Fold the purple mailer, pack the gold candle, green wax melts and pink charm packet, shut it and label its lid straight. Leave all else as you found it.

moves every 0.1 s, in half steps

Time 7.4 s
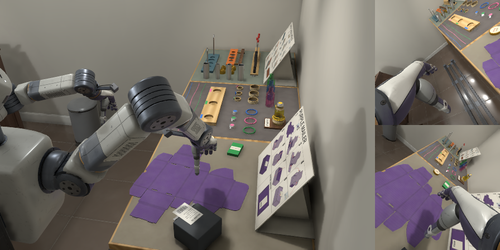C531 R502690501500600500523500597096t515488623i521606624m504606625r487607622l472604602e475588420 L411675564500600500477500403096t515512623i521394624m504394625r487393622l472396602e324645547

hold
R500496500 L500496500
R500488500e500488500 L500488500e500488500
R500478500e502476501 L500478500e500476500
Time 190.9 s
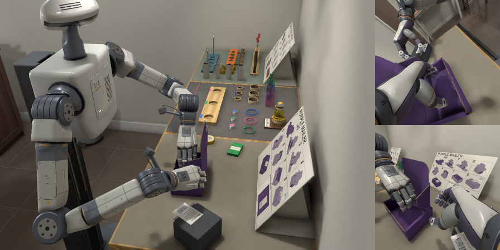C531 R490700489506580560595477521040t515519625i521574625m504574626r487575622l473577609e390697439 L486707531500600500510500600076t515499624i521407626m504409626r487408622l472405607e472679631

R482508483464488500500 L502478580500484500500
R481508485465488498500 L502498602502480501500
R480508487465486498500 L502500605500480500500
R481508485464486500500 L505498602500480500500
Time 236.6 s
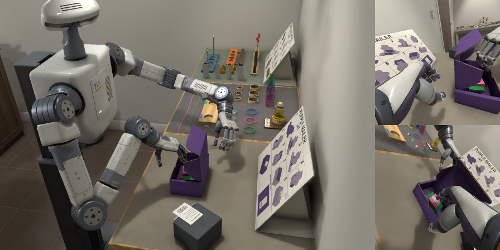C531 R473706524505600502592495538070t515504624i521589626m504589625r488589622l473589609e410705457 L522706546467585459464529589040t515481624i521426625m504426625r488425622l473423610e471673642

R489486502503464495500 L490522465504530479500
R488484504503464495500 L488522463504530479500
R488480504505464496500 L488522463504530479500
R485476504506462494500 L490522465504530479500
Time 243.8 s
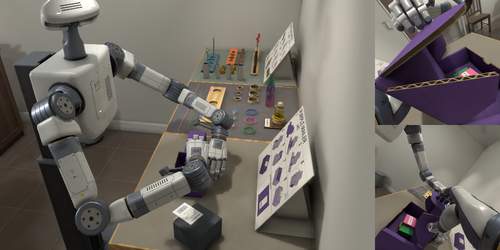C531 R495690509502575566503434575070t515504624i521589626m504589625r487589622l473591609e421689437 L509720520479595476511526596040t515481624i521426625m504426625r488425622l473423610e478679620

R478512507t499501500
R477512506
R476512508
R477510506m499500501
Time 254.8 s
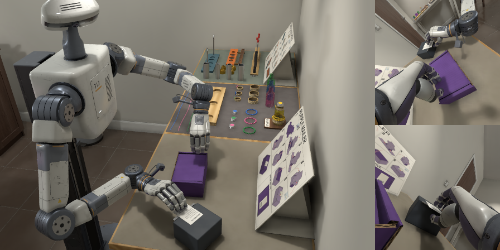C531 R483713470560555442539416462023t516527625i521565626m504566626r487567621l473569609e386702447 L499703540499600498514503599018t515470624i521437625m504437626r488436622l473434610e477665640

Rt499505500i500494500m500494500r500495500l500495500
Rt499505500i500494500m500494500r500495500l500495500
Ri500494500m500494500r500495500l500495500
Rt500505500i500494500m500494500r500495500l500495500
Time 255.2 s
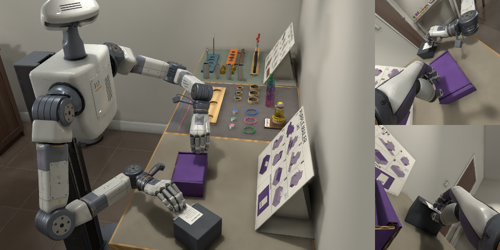C531 R483713470560555442539416462010t515533625i521558626m504559626r487560621l473562609e386702447 L499703540499600498514503599018t515470624i521437625m504437626r488436622l473434610e477665640

Rt500505500i500493500m500494500r500495500l500495500
Rt500505500i500493500m500494500r500495500l500495500
Rt500505500m500494500r500495500l500495500
Rt500506500i500498499m500499500r500495500l500495500
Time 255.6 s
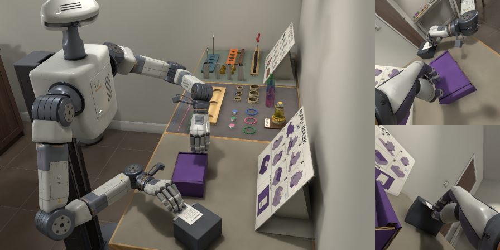C531 R483713470560555442539416462003t515535625i521553626m504554627r487555622l473557609e386702447 L499703540499600498514503599018t515470624i521437625m504437626r488436622l473434610e477665640

Rt501507498i500494498m500497498r500492500l500492500
Rt501510496i500493497m500496497
hold
Rr501498499
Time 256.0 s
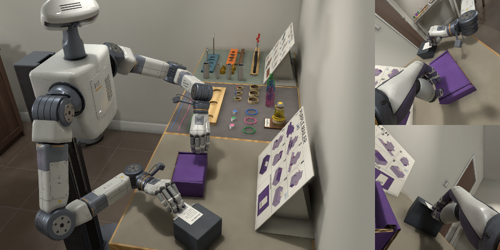C531 R483712470560554442539416462000t515536625i522550626m504552625r487549622l473549609e386702447 L499703540499600498514503599018t515470624i521437625m504437626r488436622l473434610e477665640

R500502500t501511497i499496499m500498500r501498499
Rt501512496i499495498
Rt501513496m501498499
Ri499493498
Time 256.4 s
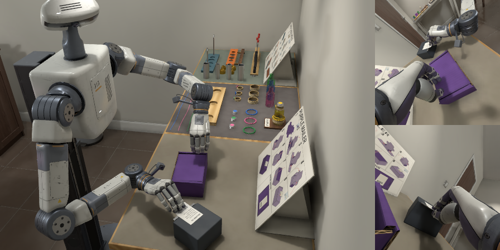C531 R483712470560554442539416462000t515538624i521551626m504552625r487549622l473549609e387702447 L499703540499600498514503599018t515470624i521437625m504437626r488436622l473434610e477665640

Rt501513495i499493497m501497498
R500502500t502514495i499492497r500497499
R500496500t502515495i499490496
R499490502i499489496r501496498
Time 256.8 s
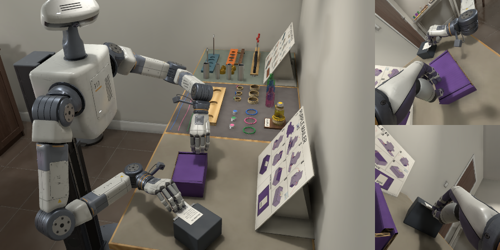C531 R483712469560555442539416462000t515539624i521551626m505552625r487550622l473549609e387702447 L499703540499600498514503599018t515470624i521437625m504437626r488436622l473434610e477665640

R499486502t502515494m500496498r501495498
R497482505t502516494i499488495
R493474507t502517493i499487495m500495498
R492470509
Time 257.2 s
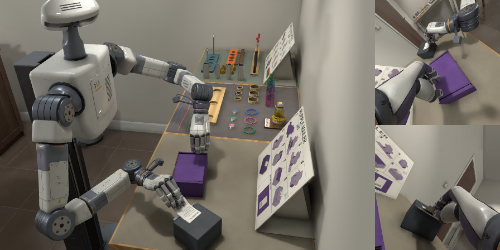C531 R482707471560555442539416462000t515541623i521551626m504552625r488545620l473549609e386702447 L499703540499600498514503599018t515470624i521437625m504437626r488436622l473434610e477665640

R493468507t502517493i499486494m500494497e506498494
R494468506
R494466506
R494474506
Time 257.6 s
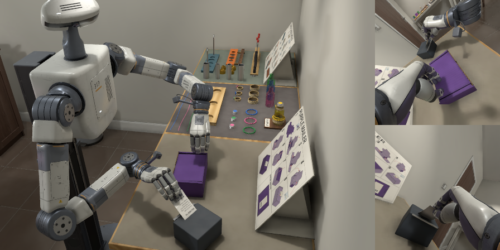C531 R481700472560555442539416462000t515541623i521550626m504552625r488545620l473549609e387702446 L499703540499600498514502599018t515470624i521437625m504437626r488436622l473434610e477665640

hold
hold
R500500500
hold
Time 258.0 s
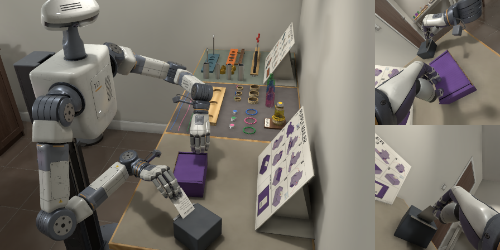C531 R481699472560555442539416462000t515541623i521550626m504552625r488545620l473549609e387702446 L499703540499600498514502599018t515470624i521437625m504437626r488436622l473434610e477665640

R501498517498494499500
R503494545499482497500
R506492567499474497500
R508490575498472496500
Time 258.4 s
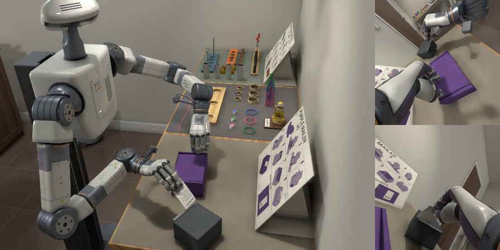C531 R481698481567554448542416467000t515541623i521550626m504552625r488545620l473549609e388703448 L499703540499600498514502599018t515470624i521437625m504437626r488436622l473434610e477665640

R508492575498472496500e517504507
R508496575498470496500
R507500572498466496500
R507504569499466494500
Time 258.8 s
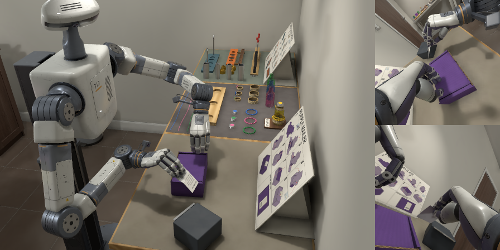C531 R484697499579550466546414480000t515541623i521550626m504552625r488545620l473549609e391704449 L499703540499600498514502599018t515470624i521437625m504437626r488436622l473434610e477665640

R506506567499466494500
R506508567498464496500e518494488
R506510564498470496500e522496493
R507512555499478497500
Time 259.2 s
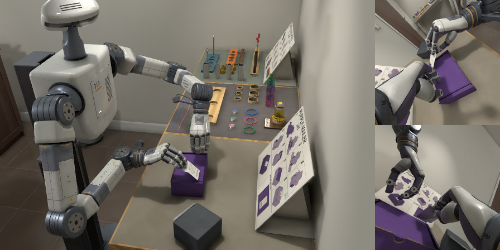C531 R486699514587547484546412491000t515541623i521550626m504552625r488545620l473549609e395703448 L499703540499600498514502599018t515470624i521437625m504437626r488436622l473434610e477665640

R508510549500488500500
R509510544
R505508532
hold
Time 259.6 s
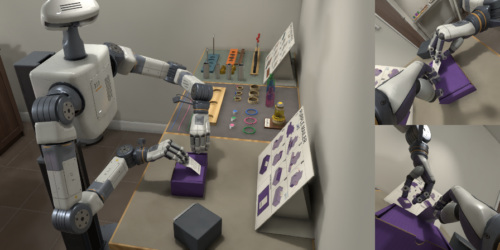C531 R487701522587547487547412493000t515541623i521550626m504552625r488545620l473549609e397706454 L499703540499600498514503599018t515470624i521437625m504437626r488436622l473434610e477665640

hold
hold
R500500500
R500502500
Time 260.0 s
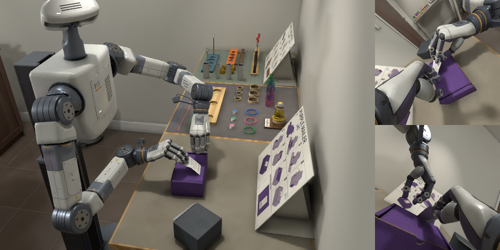C531 R487701522587547487547412493000t515541623i521550626m504552625r488545620l473549609e397706454 L499703540499600498514502599018t515470624i521437625m504437626r488436622l473434610e477665640

R500510500
R498518499
R496522499500498500500
R496522499
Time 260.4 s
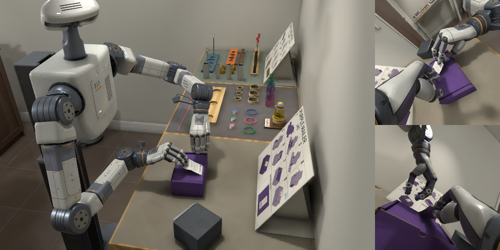C531 R487704521587547488547412494000t515541623i521550626m504552625r488545620l473549609e396706454 L499703540499600498514503599018t515470624i521437625m504437626r488436622l473434610e477665640

R493520500
R492518502
R492518502
R492518502
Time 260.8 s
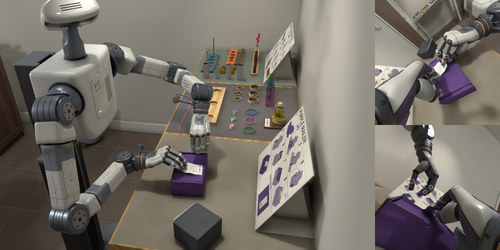C531 R485708522587547488547412494000t515541623i521550626m504552625r488545620l473549609e395706454 L499703540499600498514503599018t515470624i521437625m504437626r488436622l473434610e477665640

R494512501
R497506501
hold
hold
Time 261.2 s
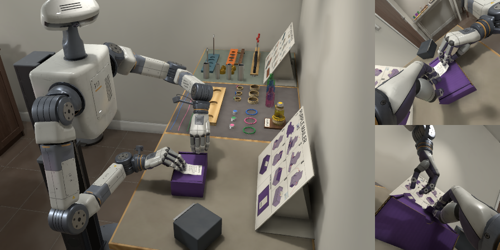C531 R484710522587547488547412494000t515541623i521550626m504552625r488545621l473549609e394706454 L499703540499600498514503599018t515470624i521437625m504437626r488436622l473434610e477665640

R499500502500502500500t503516494m501493497r501499499 L495502475
R496500502500504500500 L488504449
R496500502500504500500 L487506436
R496500502500504500500 L488506439
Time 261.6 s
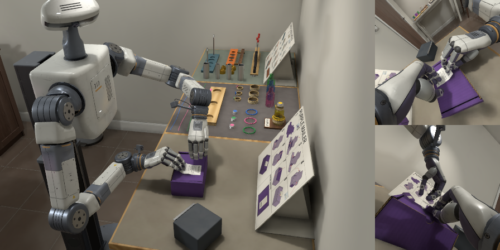C531 R484710522587547486547412493000t515541623i521550626m505552625r488546620l473549609e394706455 L497704531499600498514502599018t515470624i521437625m504437626r488436622l473434610e480668633

L489510447
L491518453
L493526467
L498530482
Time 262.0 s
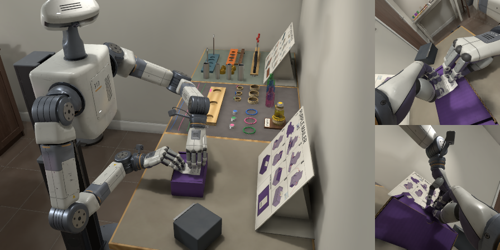C531 R483710522587547485547412492000t515541623i521550626m505552625r488546620l473549609e394707456 L495708521499600498514502599018t515470624i521437625m504437626r488436622l473434610e482671624

L499526494
L498518499
L500514500
L502516501
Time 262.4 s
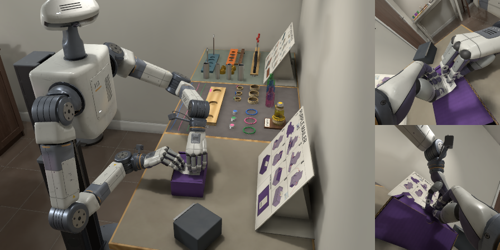C531 R484710522587547485547412492000t515540624i521550626m505552625r488546620l473549609e394707456 L495711520499600497514503599017t515470624i521438625m504437626r488436622l473434610e481673624

L501516503i500498501
hold
L501516503
R500498500 Li500498501
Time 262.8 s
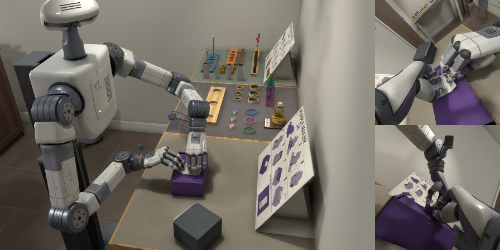C531 R483710523587547485547412492000t515540624i521550626m505551625r488546620l473549609e394707456 L495711520499600497514503599017t515469624i521438625m504437626r488436622l473434610e481673624

Rt502513495i499490496m500497498 Lt500501501i500497501
Rt501504499i500497499m500499500r500499500 L501516503497500501500
Rt500499500i500501500m500501500r500501500l500501500 L499516504494500501500
Rt500497500i500503500m500503500r500504500l500504500 L499516504492500502500t500501501
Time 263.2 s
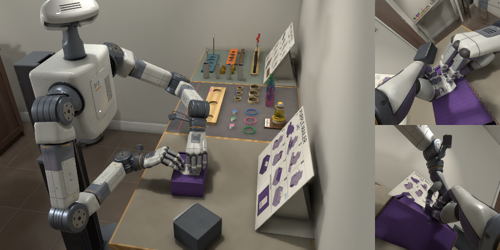C531 R484710523587547485547412492000t516538624i521551626m505552625r488547621l473549609e394707456 L495711520499600494514506599017t515469624i521436626m504437626r488436622l473434610e480673624

Rt499496499i500506500m500505500r500504500l499505500 L499516504492500502500
Rt499493499i500514501m500510500r500513501l500513500 Li500501500
Rt500493499i500510500
Ri500506500l500508500 Lt499503501
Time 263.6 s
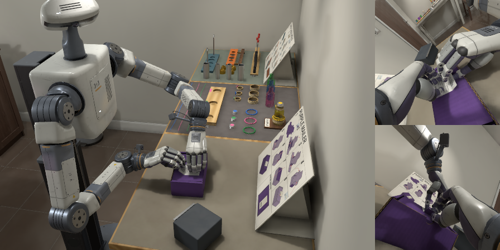C531 R484709523587547485546412492015t515530624i521561626m505560625r488558621l473560609e394707456 L495711521499600492514508599016t516468624i521436626m504437626r488436622l473434610e479674626

Rt500496500r499504500l500504500 Lt499504501
R497502501r499502500
R489502502
R480502501r500501500e494500498 Lt499505501
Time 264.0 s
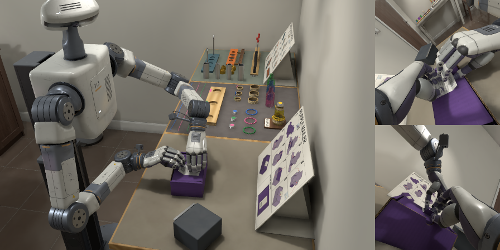C531 R483709523587547485546412492018t515529624i521562626m505562625r487562622l473564609e394707456 L495711521499600492514508599016t516468624i521436626m504437626r488436622l473434610e479674626

R473502504e491500496
R469500503500500500500i500499500e485500497 Lt497506501
R460496499e476496493 Lt495507501
R451496491502498501500t499498500e471490478 L503512502t494508502
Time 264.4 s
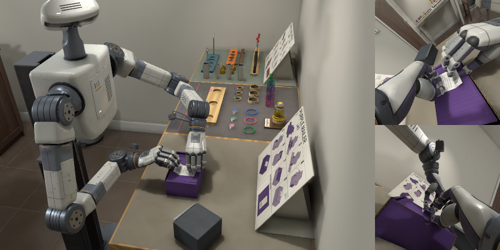C531 R478708523587547485546412492020t517527625i521562626m505562625r487562622l473564609e391707455 L494711520498600492514509599014t520466623i521436626m504437626r488436622l473434610e479674626

R449502464500488500500t498500500 L503496502t492509502
R457508435499476502500 L501480503t492510502
R469516412499468502500t496502500 L489470502
R479516409500464500500 L473470501t501498500
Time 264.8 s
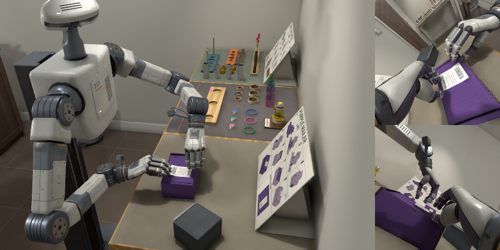C531 R469710510588547501547412500014t517533624i521561626m505562625r487562622l473564609e386695436 L493707521499600492514508599023t512475625i521436626m504437626r488436622l473434610e480673627

R489498423499464504500 L461486505t503496499
R497472443497464508500t497494501 L454500508t503495499
R505444460497464508500t497494501 L465518506
R507428471497464508500t500501500 L483528501e493506507
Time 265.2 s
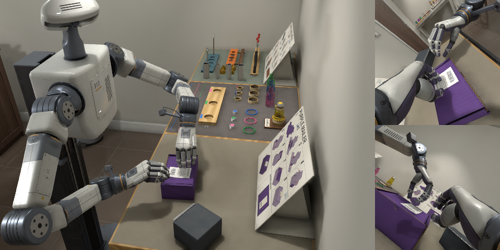C531 R468704500584551521549414512018t514528625i521561626m505562625r487562622l473564609e384673415 L485707522499600491514509599019t515470624i521436626m504437626r488436622l473434610e478674629

R508420477496464509500t501503500 L494528501
R509426479498468511500 L499522502
R505454489498480506500 L500518500
Rt501501500 L500516500
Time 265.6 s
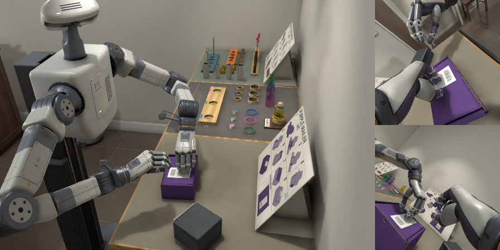C531 R469690497574556537550417526015t514531625i521561626m505562625r487562622l473564609e383652406 L485711522499600491514509599018t515470624i521436626m504437626r488436622l473434610e477674630

hold
L500516500
hold
hold
Lt500501501
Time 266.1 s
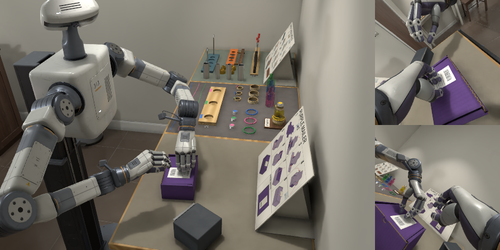C531 R469690497574556537550417525015t515531625i521561626m505562625r487562622l473564609e383652406 L485711522499600492514508599017t515469624i521436626m504437626r488436622l473434610e477674630

hold
hold
Lt501502501
R504500498
R505500496
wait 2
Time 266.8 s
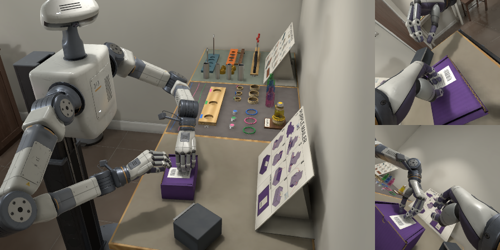C531 R469690497574556537550417525015t515531625i521561626m505562625r487562622l473564609e383652406 L485711522499600492514508599017t515469624i521436626m504437626r488436622l473434610e477674629

hold
L498504499t501503501
L498494499
L491484496t501503501
L483476493t500501500
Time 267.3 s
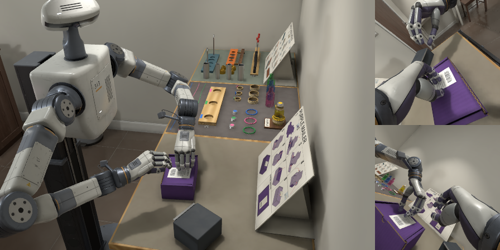C531 R470690496574556537550417525015t515531625i521561626m505562625r487562622l473564609e383652406 L483709522498600492514508599020t516472625i521436626m504437626r488436622l473434610e478674629

L469482489498498499500t499499500
L461494483t499498499
L464508486499498502500
L476514489
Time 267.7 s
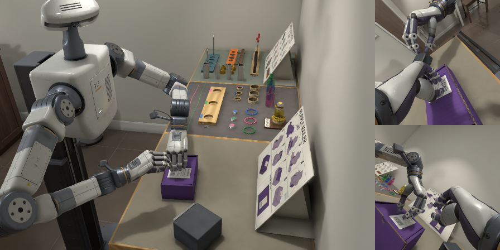C531 R470690496574556537550417525015t515531625i521561626m505562625r487562622l473564609e383652406 L476709519498600491512509599018t515470624i521436626m504437626r488436622l473434610e477676628

L486518496
L494518498
L500516500
L501514498
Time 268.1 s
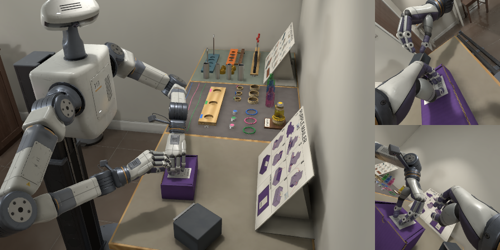C531 R469690497574556537550417525015t515531625i521561626m505562625r487562622l473564609e383652406 L475712519498600491512509599018t515470624i521436626m504437626r488436622l473434610e476678627

L500512500
hold
hold
R500500486t500495500i500506500m499506500r500506500l500506500 L503490499t500507501i500494500m500494500r500494500l500494500
R500496471t500483500i500518500m500513500r500513500l499516500 L502468504t500521501i500483500m500483500r500487500l499483500
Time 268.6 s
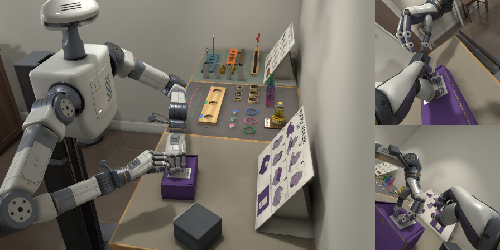C531 R469690496574556537550417525017t515531625i521562626m504563625r487563622l473565609e383651406 L475711519498600491512509599020t515470624i521435626m504436626r488435622l473433610e476677627

R499494466t500479500i500520500m500519500r500520500l499519500 L506450521498496499500t500523500i500480500m500485500r500480500
R498494467t500483500i500517500m500515500r500515500l500515500 L509452547496494499500t500515499m500485499r500485500l501488499
R497496469m500510500r500510500 L516466573493490500500i500494499l501494499
R498496470m500505500l500504500 L521478591493488500500m500495500
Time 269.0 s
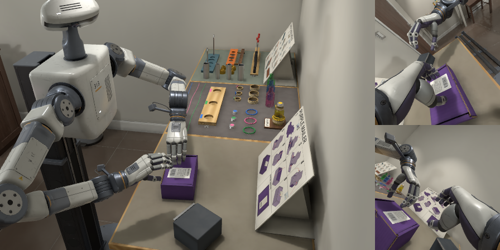C531 R469688488574556537550417525057t515510625i521584626m504582625r487582622l472585610e380644404 L477702527499599488508512599059t515491624i521416626m504417625r488416622l473415609e475672637

R499496468 L522486596493488500500r500499500l500498500
R499496466r500501500 L522486596493488500500
R498496467 L521486595492488502500
R498496470 L522486596493488500500
